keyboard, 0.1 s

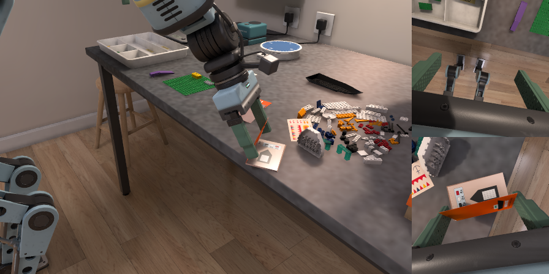R 101 329 537, 43 88 -19, -39 -1 -92, 92. L -258 140 1016, 0 100 0, 59 0 -81, 110. Camera 365, 0 52 86, 100 0 0

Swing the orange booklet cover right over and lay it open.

R> a2 w1 k1 l3 x1
